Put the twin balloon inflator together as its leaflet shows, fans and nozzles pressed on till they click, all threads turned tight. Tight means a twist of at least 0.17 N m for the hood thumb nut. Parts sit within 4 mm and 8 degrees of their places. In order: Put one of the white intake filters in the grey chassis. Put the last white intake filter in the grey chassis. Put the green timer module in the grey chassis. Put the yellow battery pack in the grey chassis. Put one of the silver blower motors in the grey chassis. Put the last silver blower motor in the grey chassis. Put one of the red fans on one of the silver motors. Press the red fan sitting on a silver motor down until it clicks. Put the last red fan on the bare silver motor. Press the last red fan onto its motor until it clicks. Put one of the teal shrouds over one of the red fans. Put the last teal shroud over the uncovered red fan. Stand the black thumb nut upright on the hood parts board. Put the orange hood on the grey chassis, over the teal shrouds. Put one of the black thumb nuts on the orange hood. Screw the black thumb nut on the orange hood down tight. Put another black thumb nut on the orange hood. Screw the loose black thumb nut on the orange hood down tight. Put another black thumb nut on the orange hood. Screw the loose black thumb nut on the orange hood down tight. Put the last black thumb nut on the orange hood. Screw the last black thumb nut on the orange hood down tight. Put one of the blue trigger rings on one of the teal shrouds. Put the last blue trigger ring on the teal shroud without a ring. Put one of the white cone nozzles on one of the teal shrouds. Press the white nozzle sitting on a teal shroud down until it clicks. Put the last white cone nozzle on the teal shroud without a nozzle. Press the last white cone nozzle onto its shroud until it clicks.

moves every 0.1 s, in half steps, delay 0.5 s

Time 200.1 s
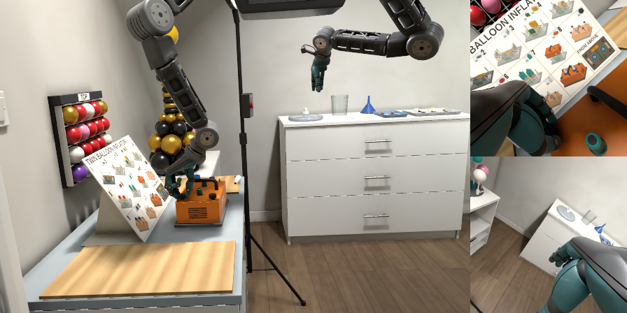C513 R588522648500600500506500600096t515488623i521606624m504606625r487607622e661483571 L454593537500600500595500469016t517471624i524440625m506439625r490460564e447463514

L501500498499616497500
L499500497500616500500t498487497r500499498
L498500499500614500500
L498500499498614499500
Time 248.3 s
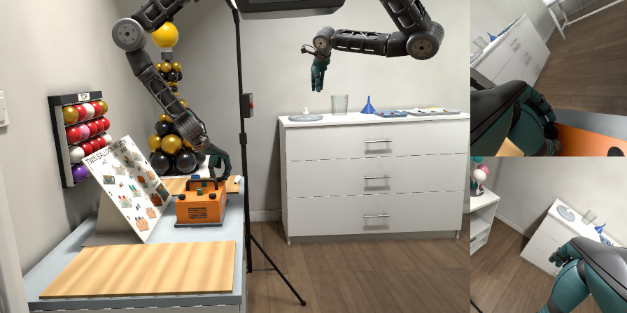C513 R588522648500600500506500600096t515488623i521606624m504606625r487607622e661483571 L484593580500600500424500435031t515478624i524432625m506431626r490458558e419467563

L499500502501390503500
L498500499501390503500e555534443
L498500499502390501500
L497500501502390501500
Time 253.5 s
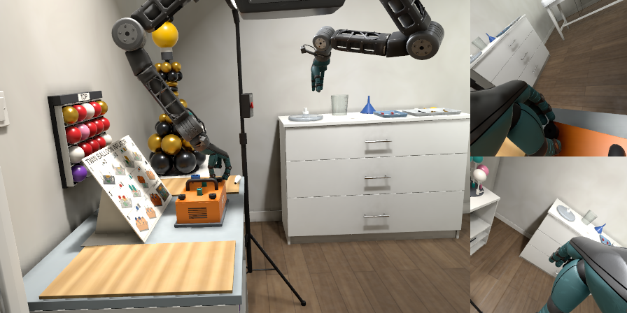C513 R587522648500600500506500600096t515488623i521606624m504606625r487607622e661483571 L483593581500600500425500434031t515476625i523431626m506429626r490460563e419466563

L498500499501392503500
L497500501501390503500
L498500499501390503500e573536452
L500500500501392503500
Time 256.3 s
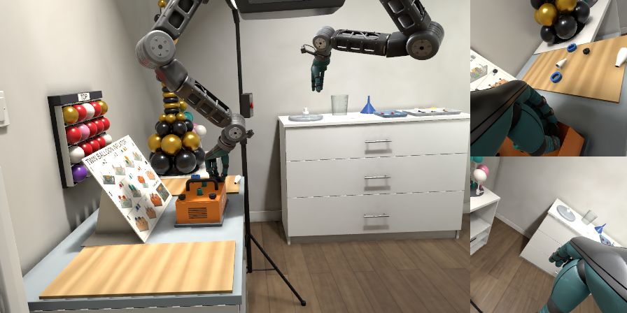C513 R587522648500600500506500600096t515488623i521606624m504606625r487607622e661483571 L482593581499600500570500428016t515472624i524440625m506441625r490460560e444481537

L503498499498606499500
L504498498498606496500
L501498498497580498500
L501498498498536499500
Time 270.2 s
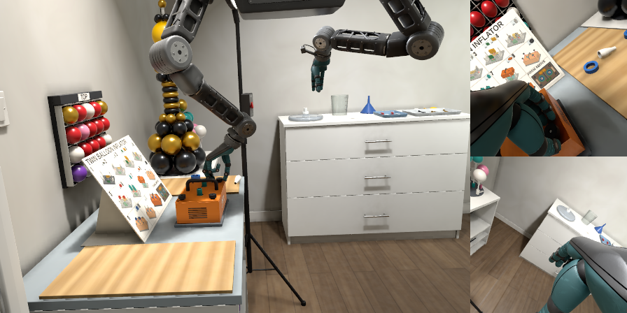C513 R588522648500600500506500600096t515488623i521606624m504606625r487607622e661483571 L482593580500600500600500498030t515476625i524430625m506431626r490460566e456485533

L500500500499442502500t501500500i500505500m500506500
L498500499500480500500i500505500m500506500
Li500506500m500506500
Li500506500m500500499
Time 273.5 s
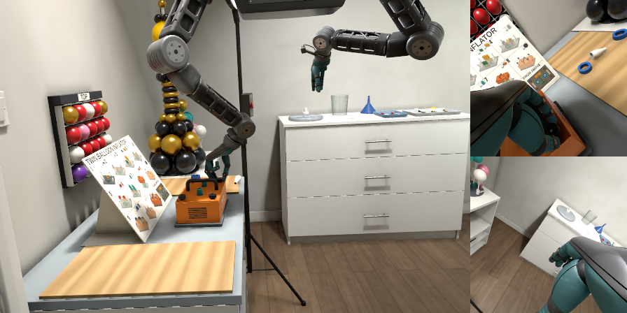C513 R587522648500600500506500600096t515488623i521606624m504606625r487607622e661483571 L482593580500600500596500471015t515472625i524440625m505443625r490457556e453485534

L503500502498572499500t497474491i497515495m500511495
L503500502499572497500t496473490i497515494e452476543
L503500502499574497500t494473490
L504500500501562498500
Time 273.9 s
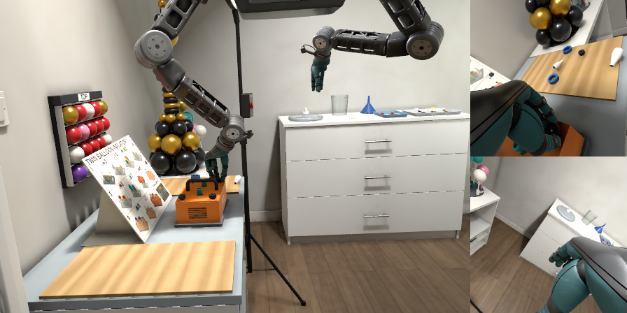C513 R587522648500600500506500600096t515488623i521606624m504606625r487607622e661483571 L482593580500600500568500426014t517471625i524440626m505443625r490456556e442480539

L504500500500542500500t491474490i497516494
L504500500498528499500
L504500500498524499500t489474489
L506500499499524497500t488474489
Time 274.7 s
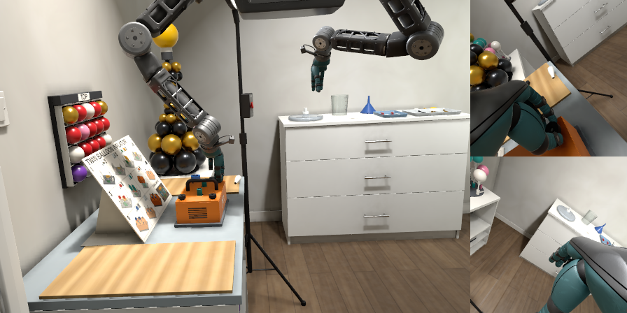C513 R587522648500600500506500600096t515488623i521606624m504606625r487607622e661483571 L482593581499600500491500400012t521470624i524439626m505446624r490456556e426472551

hold
Lt493483494i498511496m501506497
Lt498496499i500503499m500501499
Lt500501500i500498500m500498500
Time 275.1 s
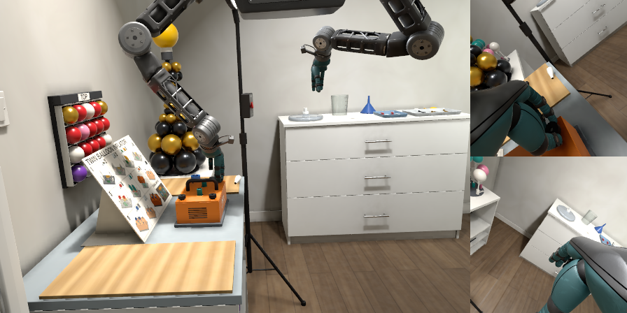C513 R587522648500600500506500600096t515488623i521606624m504606625r487607622e661483571 L482593581499600500491500400013t519470624i524439626m505445624r490456556e426472551

Lt499503500i500496500m499496500
Lt498506500i499493500m500490501r500501501
Lt496509499i499490499m501484500r500502505
Lt496505499i499494499m502485500r500503506
Lt497500500m501493501r500502507
Li500501500m501500500r500501505
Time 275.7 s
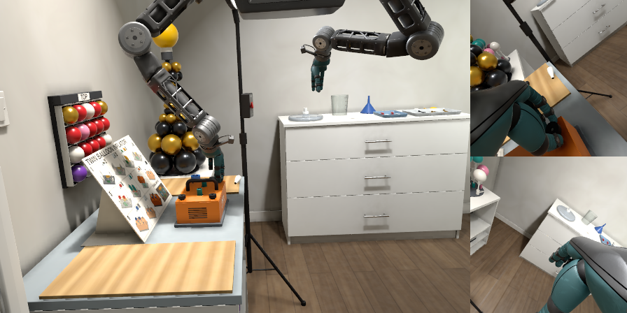C513 R587522648500600500506500600096t515488623i521606624m504606625r487607622e661483571 L482593581499600500492500400015t521472625i525438626m505445624r490456556e426472551

Lm500502500r500500504
L498494499t499501500i500498500m500499500
L500480500
L500468504500498500500
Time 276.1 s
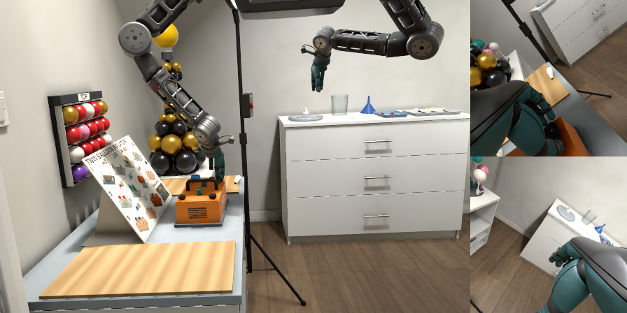C513 R588522648500600500506500600096t515488623i521606624m504606625r487607622e661483571 L482593581500600500491500400035t517480624i524429625m505430625r490459560e426472551

L496462521500492500500
L489468547500484500500
L483496582500474500500
L480522606502466501500
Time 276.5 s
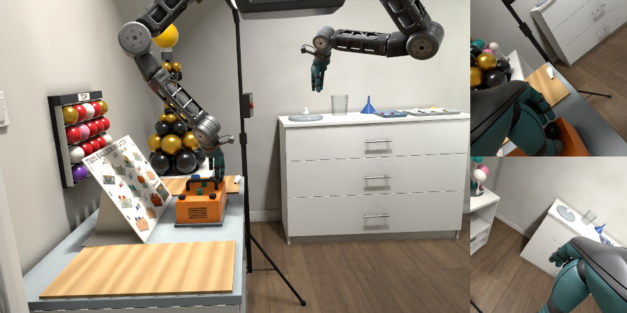C513 R588522648500600500506500600096t515488623i521606624m504606625r487607622e661483571 L482593581500600500491500400033t516478624i524429625m506429625r490460566e426472552

L481536619502462501500e529544528
L478538621500460500500e535548534
L475540624500460500500e543550537
L478540621500460500500e550552541
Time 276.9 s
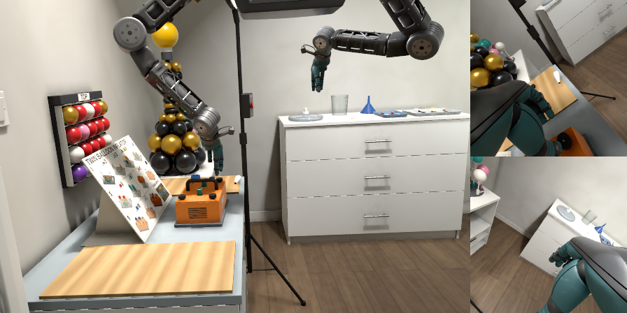C513 R587522648500600500506500600096t515488623i521606624m504606625r487607622e661483571 L481586585500600499497499400037t515479624i524427625m506427625r490459566e422468553

L478540621502460501500e555554547
L478538621502462501500e561552553
L479538619500462500500e567548562
L481534609500464500500e570540566
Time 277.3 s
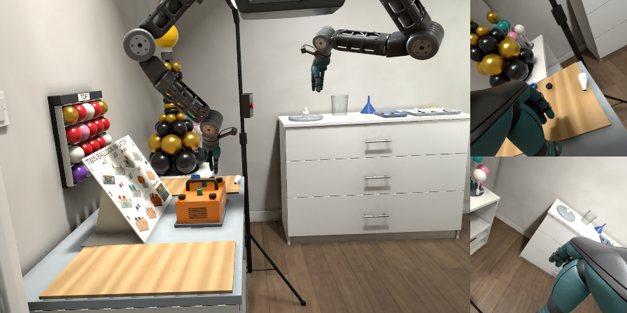C513 R588522648500600500506500600096t515488623i521606624m504606625r487607622e661483571 L477592610500600500524500403037t515479624i524427625m506427625r490459566e428476558

L485526583502472501500
L490516553501482503500
L495508523
hold
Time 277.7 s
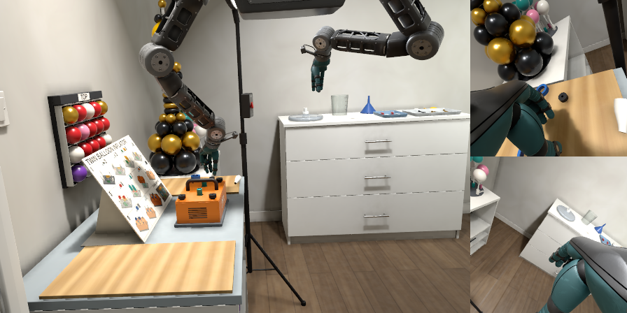C513 R587522648500600500506500600096t515488623i521606624m504606625r487607622e661483571 L472601635500600500551500414037t515479624i524427625m506427625r490459566e440487568

hold
hold
L502512504
L506524509501500498500t500495500i500504500m501505500
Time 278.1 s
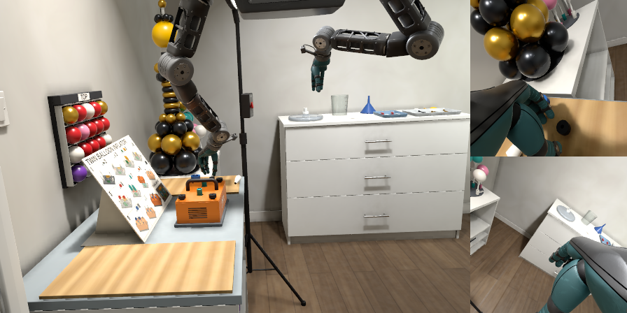C513 R588522648500600500506500600096t515488623i521606624m504606625r487607622e661483571 L469607654500600500568500427037t515479624i524427625m506427625r490459566e452494580

L510526511
L508524510t500495500i500504500m500505500
L504514505t500496500i500504500m500505500
Lt500496500i500504500m500505500
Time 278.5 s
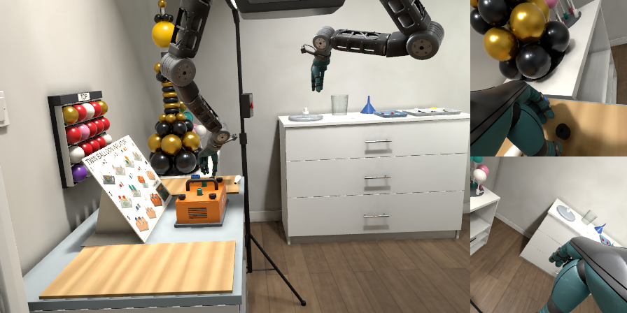C513 R588522648500600500506500600096t515488623i521606624m504606625r487607622e661483571 L468607654500600500568500427037t515479624i524427625m506427625r490459566e453494580

Lt500496500i500504500m500505500
Lt500496500i500504500m500505500
Lt500501500i500504500m500501500
L500502500i500504500
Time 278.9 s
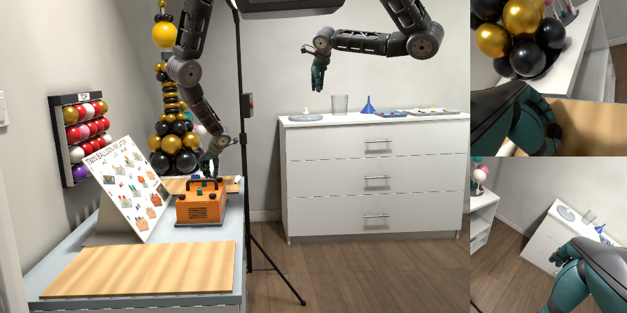C513 R588522648500600500506500600096t515488623i521606624m504606625r487607622e661483571 L470612656500600500568500427028t515475624i524431625m507432625r490459566e459496584

Li500504500
Li500504500
Lt500497500i500499500m500501500
Lt500492499i500501500m500503499r500500499
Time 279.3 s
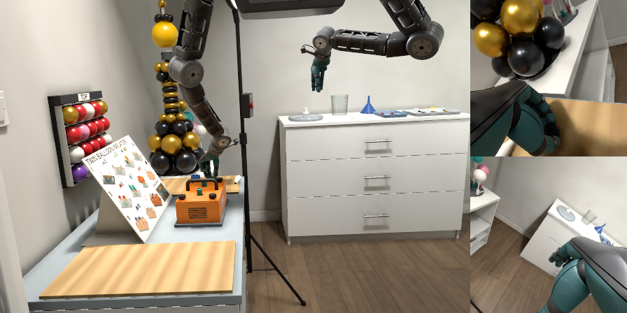C513 R587522648500600500506500600096t515488623i521606624m504606625r487607622e661483571 L470612657500600500568500427020t515471625i524436625m507437626r490459566e459496584

Li500501499r500500497
Lt500494498i499503499m500504498
L499494494500496500500t501493498i499504499m499505498r500500497
L498484485500490500500t501492498i499504499r500500497
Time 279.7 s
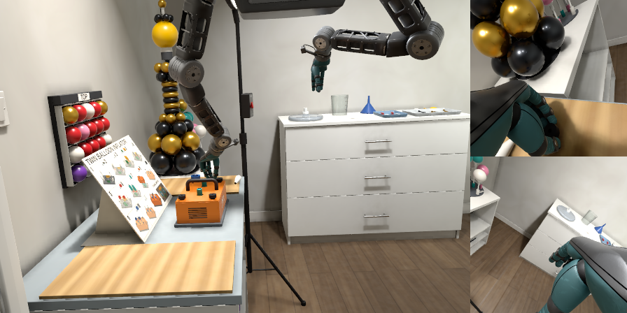C513 R588522648500600500506500600096t515488623i521606624m504606625r487607622e661483571 L470613657500600500568500427020t515473625i524440625m507437626r490459566e459496584

L493472462500474500500
L488462433500452500500r500500497
L484458407499436502500t500491498e481496433
L483460392499426502500t500490497i499505498m500505498r500499497e489496431
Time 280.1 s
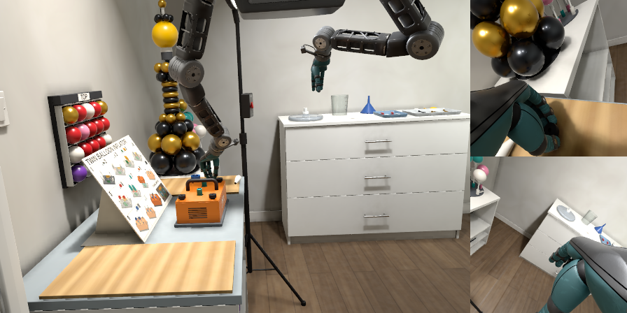C513 R588522648500600500506500600096t515488623i521606624m504606625r487607622e661483571 L470613657500600500568500427018t515471625i524439625m507437626r490459563e459496585

L483460389499420502500t500489497e497496430
L482460387499420502500r500499498
L480460386499420502500m500506498r500499498
L480460386499420502500
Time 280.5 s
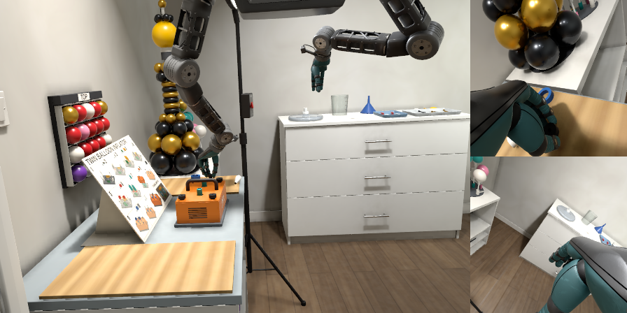C513 R588522648500600500506500600096t515488623i521606624m504606625r487607622e661483571 L469607649501600500581500442017t515471624i524440625m506438625r490459560e456496577

L482460387501418503500
L482462387501420503500e513480423
L482464391499422502500e518476424
L481466396500426500500e544478419
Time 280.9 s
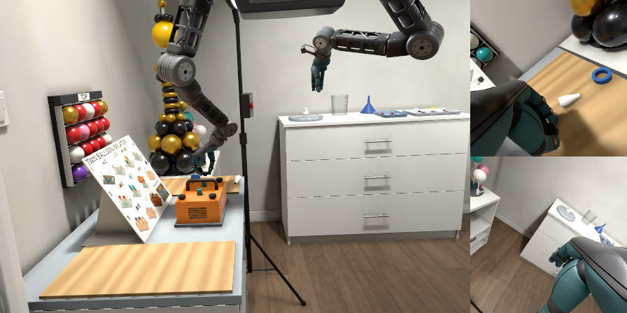C513 R588522648500600500506500600096t515488623i521606624m504606625r487607622e661483571 L465598626500600500600500494017t515471624i523440625m506438625r490458557e454494561

L487476413500438500500e551482431
L493492441499460502500
L493500474499480502500
hold
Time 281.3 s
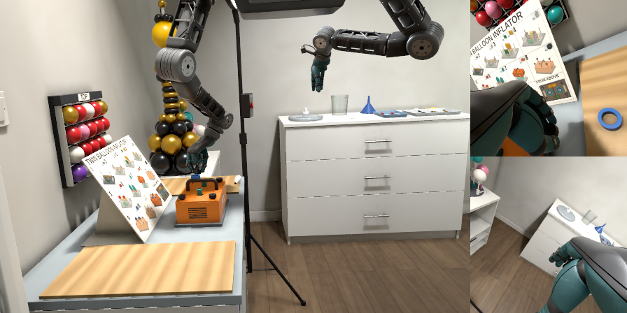C513 R588522648500600500506500600096t515488623i521606624m504606625r487607622e661483571 L461590601500600500586500551016t515471624i523440625m506438625r490458556e457491544

hold
L502500501
hold
hold
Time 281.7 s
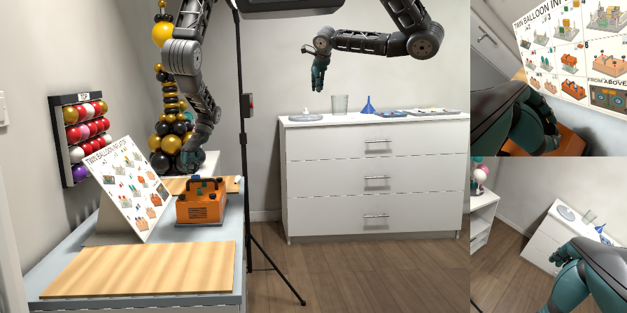C513 R588522648500600500506500600096t515488623i521606624m504606625r487607622e661483571 L457585583499600500555500583016t515471624i523440625m506438625r490458556e465487530

hold
L499504502
L501508503
L501512503
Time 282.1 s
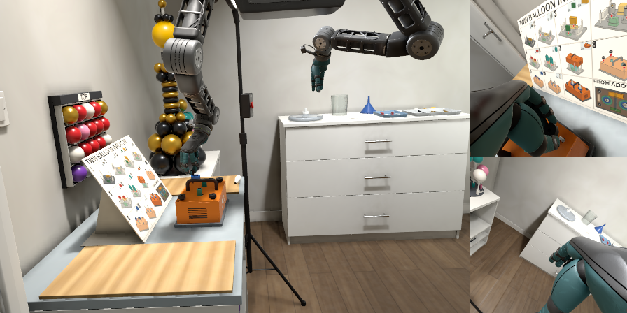C513 R588522648500600500506500600096t515488623i521606624m504606625r487607622e661483571 L457585582499600500553501585016t515471624i523440625m506438625r490458556e465487530

L500512500
L498510499
L500510500
L500510500
L500510500
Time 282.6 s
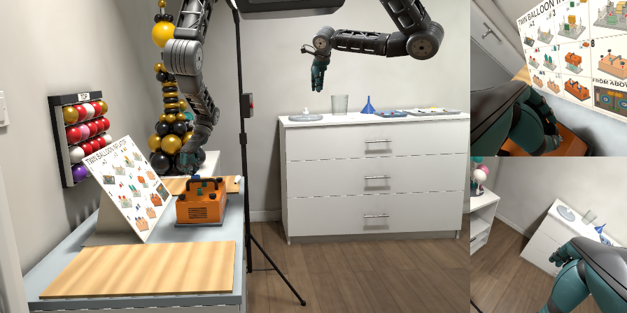C513 R587522648500600500506500600096t515488623i521606624m504606625r487607622e661483571 L457586582499600500553501585016t515471624i523440625m506438625r490458556e465487530

L500510500
L500510500
L500510500
L500510500
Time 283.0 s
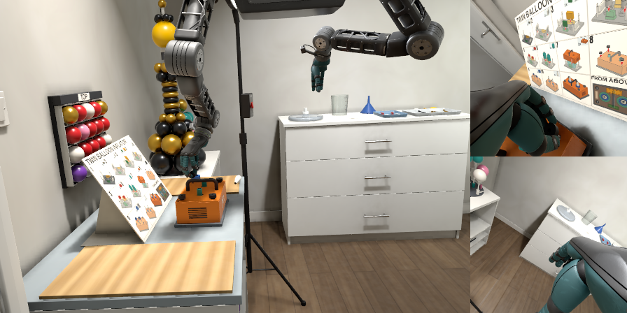C513 R587522648500600500506500600096t515488623i521606624m504606625r487607622e661483571 L457589582499600499553501585016t515471624i523440625m506438625r490458556e466488531

L500510500
L500510500
hold
hold
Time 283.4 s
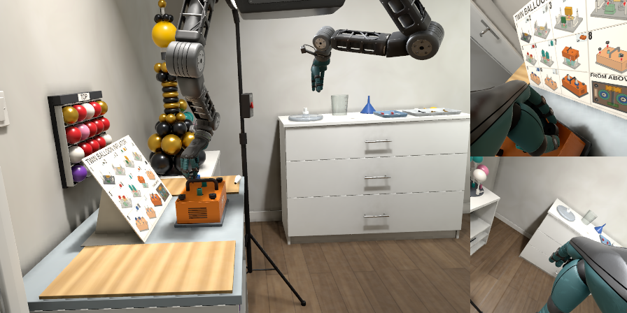C513 R588522648500600500506500600096t515488623i521606624m504606625r487607622e661483571 L457591582499600499553501585016t515471624i523440625m506438625r490458556e466489532

hold
L497500501499546497500t500488496i499505498r500499500e465484492
L497500501499594497500t500487496i499506498m500507497
L498500499501614498500e419460486
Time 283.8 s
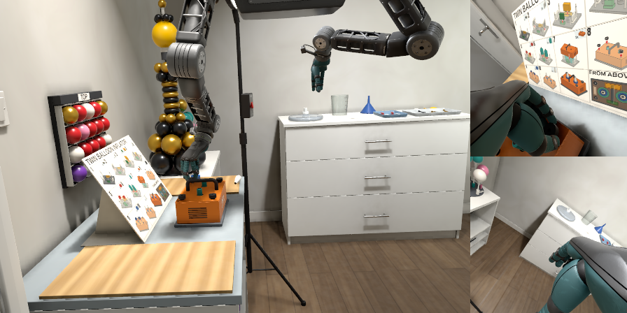C513 R588522648500600500506500600096t515488623i521606624m504606625r487607622e661483571 L457593582499600499553501585016t515471624i523440625m506438625r490458556e467489534

L500500500501616498500
L499498502501616498500
L499500502501616498500t501486496e415452515
L499500502501616498500
L499498502500616500500
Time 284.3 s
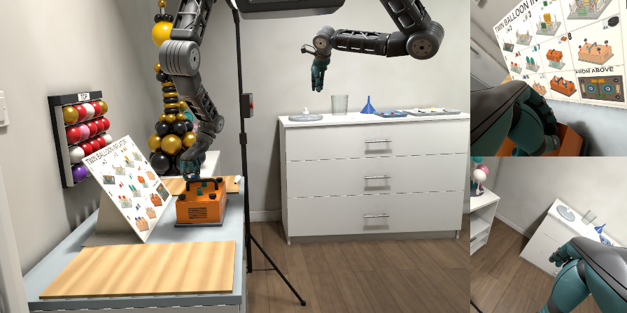C513 R588522648500600500506500600096t515488623i521606624m504606625r487607622e661482571 L457593582500600499578500563016t515471624i523440625m506438625r490457556e460486532

L499498502500616500500e424454542
L499500502501616498500
L498500503499616497500
L500498504499616497500
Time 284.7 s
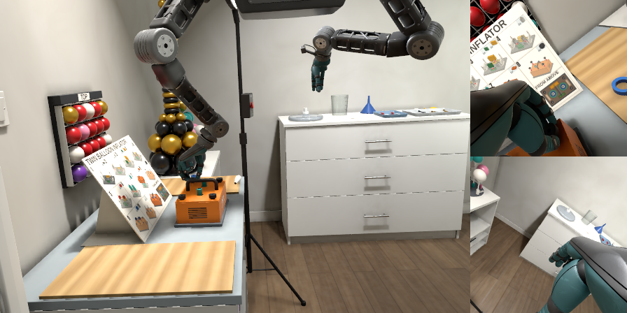C513 R588522648500600500506500600096t515488623i521606624m504606625r487607622e661483571 L457593583500600500599500483016t515471624i523441625m506439625r490457556e443477532

L500498504501616498500
L500498504501614498500
L501498503501608498500
L501500503499602497500t499486496
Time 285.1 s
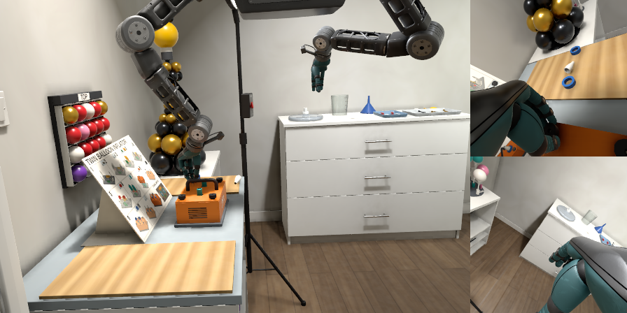C513 R588522648500600500506500600096t515488623i521606624m504606625r487607622e661483571 L458593583500600500552500415016t516471624i523440625m506439625r490457556e428468540

L500500504499594497500
L501498506499586497500
L502498504500580500500
L500498504500556500500
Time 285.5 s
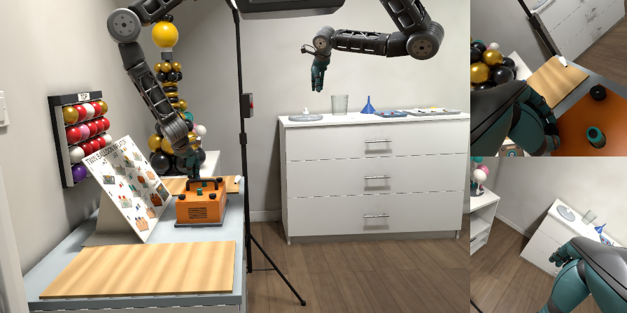C513 R588522648500600500506500600096t515488623i521606624m504606625r487607622e661483571 L458593583500600500471500404016t516471624i523440625m506439625r490457556e418461552

hold
hold
hold
L501500503t498488497i499505499m500505498
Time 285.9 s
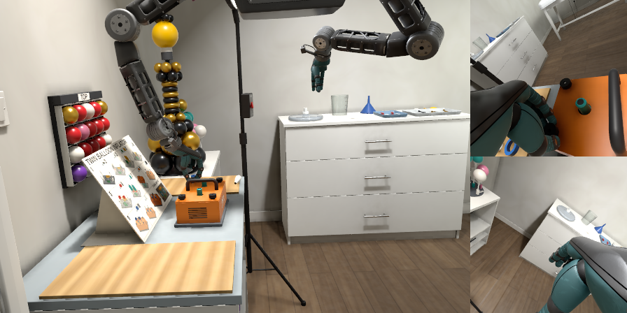C513 R587522648500600500506500600096t515488623i521606624m504606625r487607622e661483571 L459593582501600500416500446016t516471624i523441625m506439625r490457556e414458568

L499500502500496500500t499495499i500502499m500502499
L501500503500474500500t500501500i500499500m500499500e500500486
L501500503500448500500t500503500i500497500m500497500
L501500503500434500500t500505500i500495500m500496500
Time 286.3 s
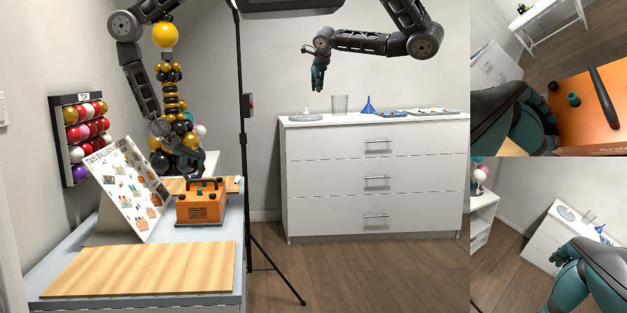C513 R588522648500600500506500600096t515488623i521606624m504606625r487607622e661483571 L459593582500600500405500468016t516471624i523440625m506439625r490457556e413458575

L500500500500426500500t500504500i500493500m500494500r500502504
L500500500502414501500t500502500i500494500r500501505
L498500499501404503500m500497500r500501505
L498500499501398503500r500501505
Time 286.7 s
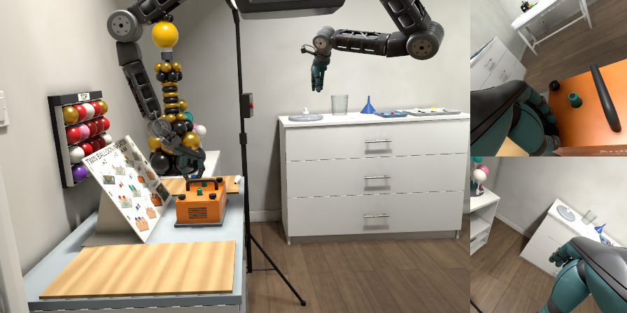C513 R588522648500600500506500600096t515488623i521606624m504606625r487607622e661483571 L459593582500600499408500461018t515472624i524440625m506438625r490457556e413458574

L499500502501392503500r500501505
L498502499501388503500r500501504
L500502500500386500500
L500500500502384501500
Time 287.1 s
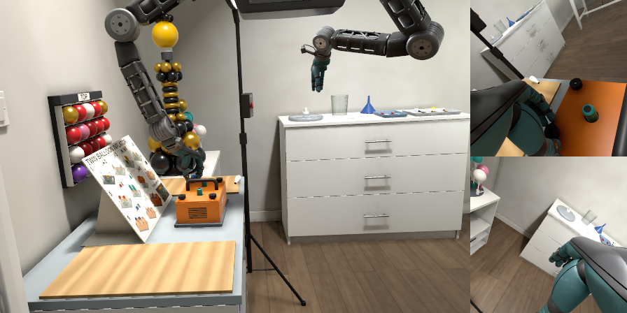C513 R587522648500600500506500600096t515488623i521606624m504606625r487607622e661483571 L458593583501600500442500419029t515476624i524432625m506432625r490458559e415459562

L500500500501384503500
L503500499499384502500
L502500501501384503500e571546467
L502500501501384503500
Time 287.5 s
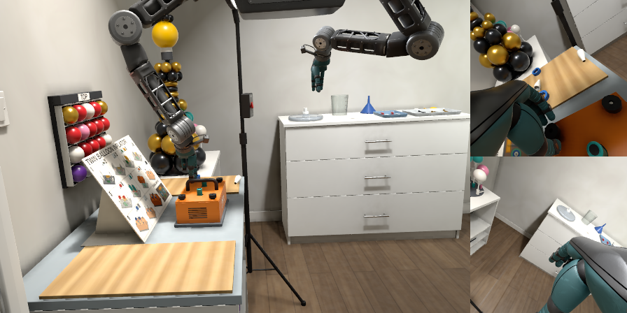C513 R588522648500600500506500600096t515488623i521606624m504606625r487607622e661483571 L457593583500600499516499401030t515476624i524431625m506431625r490459565e421464549

L503500502501384503500
L503500502502384501500e577546490
L502500501501386503500t500495500i500504500m500505500
L499500502499386502500
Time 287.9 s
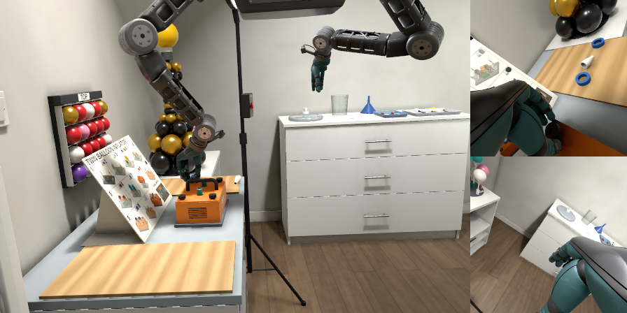C513 R588522648500600500506500600096t515488623i521606624m504606625r487607622e661483571 L457593582501600499585499447030t515476624i524431625m506431625r490460566e433472537

L503500499499386502500t500495500m500505500e572538513
L503500499499386502500t500501500i500504500m500505500
L499500502499406502500m500505500
L498500499500486500500i500504500m500505500
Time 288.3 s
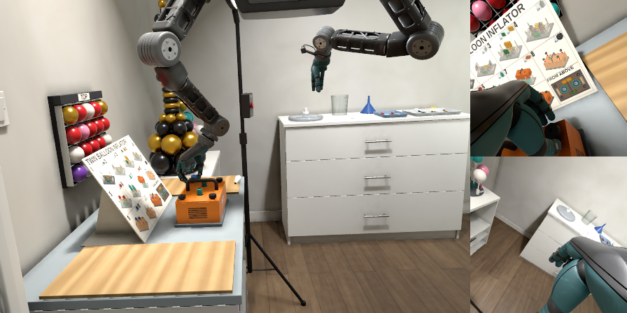C513 R588522648500600500506500600096t515488623i521606624m504606625r487607622e661483571 L457593582501600500596499529030t515476624i524431625m506431625r490460566e449482533

L497500501500566500500i500504500m500500499e480486483
L496500502500604500500i500504500m500499499
L500500504500610500500i500504500m500498500
L501500503501608498500t500497500i500500499m500501500
